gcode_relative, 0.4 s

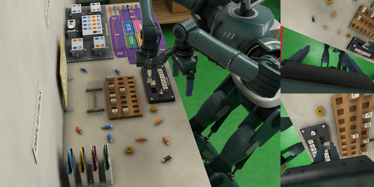R 392 -71 90, 1 -1 -100, 98 -18 1, 19. L 360 188 239, 0 0 -100, 0 -100 0, 110. Base. Camera 830 1209 1083, -23 -75 -62, -95 31 -2

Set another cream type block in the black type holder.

T1 G91 G1 X-18.3 Y-4.3 Z-36.4 A0.0 B0.0 C0.0 S0.0
